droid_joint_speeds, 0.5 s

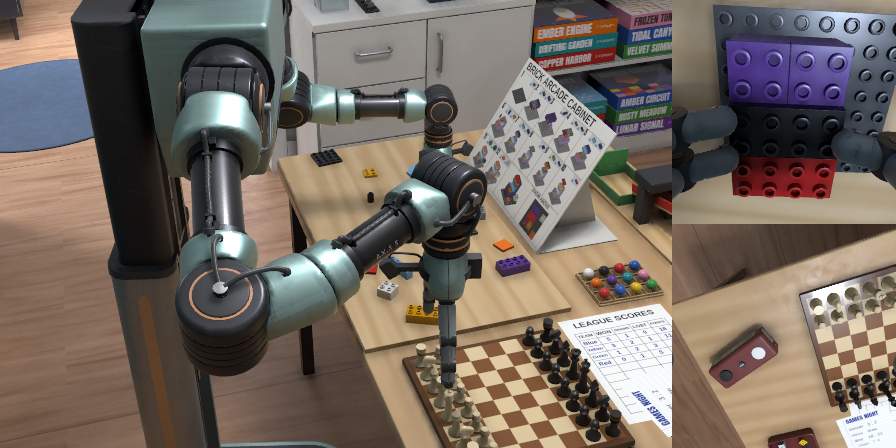R joints -3 72 133 74 -100 -49, 350 -359 325, 0 0 -100, 0 100 0, 126, tips 0 -75 146, 12 74 147, -12 74 147. L joints 2 29 86 30 -88 107, 424 414 65, 0 -1 -100, 33 -94 1, 49, tips 0 34 131, 12 -32 130, -12 -32 130. Torso joints 767. Base. Camera 232 -1289 1107, -2 84 -54, 100 0 -3

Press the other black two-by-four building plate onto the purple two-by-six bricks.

[0.00, 0.00, 0.00, 0.00, 0.00, 0.00, 0.00, 0.000, 0.000, 0.000, 0.000, 0.000, 0.000, 0.000, 0.000, 0.000, -0.01, 0.04, 0.07, 0.04, -0.05, 0.03, 0.57, 0.000, 0.003, 0.006, 0.000, -0.009, 0.009, 0.000, -0.009, 0.009, 0.000, 0.000, 0.000, 0.000]
